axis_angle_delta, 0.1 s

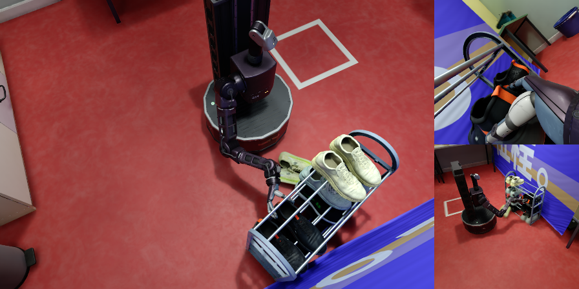R 660 -200 429, 97 22 0, 22 -97 -3, 81, tips 13 -10 103, 17 88 104, 4 89 105, -10 89 102, -23 85 87. Base. Camera 839 -513 1743, -40 14 -90, 45 89 -7

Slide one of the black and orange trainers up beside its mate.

position: -1.0 -0.4 0.0; rotation: 0.65 -0.64 0.40 0.1; gripper: 7.6; thumb: 0.0 0.8 0.2; index: 0.0 -0.2 0.1; middle: 0.0 -0.2 0.0; ring: 0.0 -0.5 0.0; little: 0.0 -0.2 0.1
base: 0.0 0.0 0.0
